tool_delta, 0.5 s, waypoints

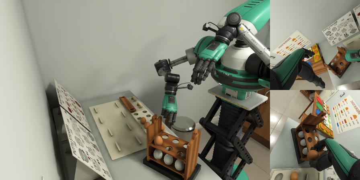R 149 618 873, -21 98 7, 1 7 -100, 33, tips 15 23 124, 24 72 125, 6 70 125, -10 43 56, -22 42 51. L 261 318 740, 0 100 0, 84 0 54, 96, tips 15 12 123, 21 -106 124, 4 -106 125, -13 -107 122, -28 -104 102. Base. Camera 829, -2 44 90, 100 4 0

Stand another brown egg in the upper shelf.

R482551529500500496485t502517496i499491498m500493498r500500500l500500500 L500500500500500500500 B500500500
